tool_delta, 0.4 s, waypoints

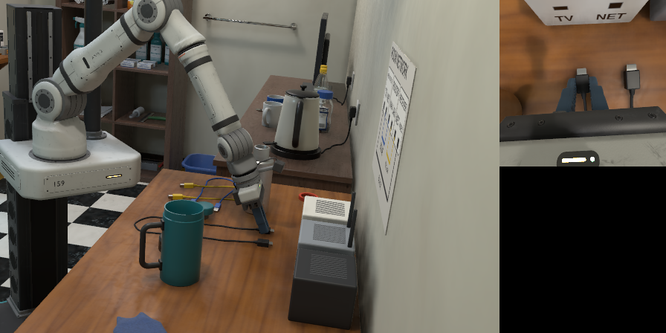R 93 610 1372, 40 92 -3, -8 0 -100, 19. Base. Camera 627, 3 31 95, 100 -9 0

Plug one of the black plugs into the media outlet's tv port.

R528482460498500505481 B500500500
